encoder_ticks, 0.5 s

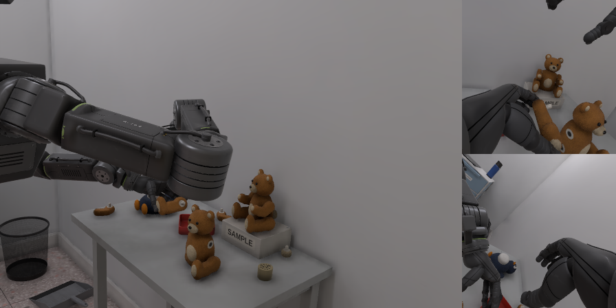R joints 60 67 -60 126 78 -37 -2, 482 -132 282, 30 28 -91, 49 77 40, 52, tips 13 7 104, 18 71 105, 4 71 105, -10 72 102, -23 74 92. L joints 35 22 -67 103 19 -31 91, 465 -127 129, -8 -85 -52, -99 13 -6, 80, tips 12 5 105, 18 -88 105, 3 -87 105, -10 -80 102, -23 -79 90. Torso joints 750. Base. Camera -274 -940 562, 75 61 -25, 65 -76 6
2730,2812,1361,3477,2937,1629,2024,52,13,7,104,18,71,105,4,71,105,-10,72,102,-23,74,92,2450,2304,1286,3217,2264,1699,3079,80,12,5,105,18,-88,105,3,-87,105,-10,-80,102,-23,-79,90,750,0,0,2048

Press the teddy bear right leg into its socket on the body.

2700,2920,1429,3558,2783,1642,2415,52,13,7,104,18,72,105,4,71,105,-10,71,102,-23,73,92,2393,2131,1223,3147,1995,1360,3086,65,15,-39,103,16,-57,108,5,-67,105,-10,-80,102,-24,-80,89,751,0,0,2048
